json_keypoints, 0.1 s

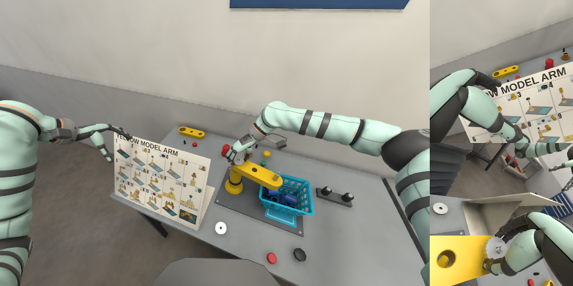R 459 -77 207, 0 0 -100, -26 97 0, 36, tips 13 15 105, 20 63 105, 5 64 105. L 419 309 309, -3 -42 -91, -100 9 0, 81, tips 13 10 103, 18 -89 104, 3 -90 105. Base. Head 2 40. Camera 115 3 632, 72 2 -70, 3 -100 0
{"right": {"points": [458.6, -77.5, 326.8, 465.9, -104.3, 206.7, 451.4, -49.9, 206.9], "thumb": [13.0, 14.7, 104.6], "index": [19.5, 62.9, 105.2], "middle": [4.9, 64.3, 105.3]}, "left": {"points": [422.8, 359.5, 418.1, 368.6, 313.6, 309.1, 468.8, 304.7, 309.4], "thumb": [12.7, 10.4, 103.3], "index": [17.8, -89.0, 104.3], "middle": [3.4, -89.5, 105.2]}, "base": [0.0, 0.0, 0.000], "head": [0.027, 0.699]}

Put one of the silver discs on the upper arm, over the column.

{"right": {"points": [458.8, -77.5, 326.3, 466.1, -105.0, 206.2, 451.3, -49.6, 206.3], "thumb": [13.0, 13.7, 104.6], "index": [19.6, 64.0, 105.2], "middle": [4.9, 65.2, 105.3]}, "left": {"points": [422.9, 359.2, 418.2, 368.6, 313.3, 309.2, 468.8, 304.5, 309.4]}}
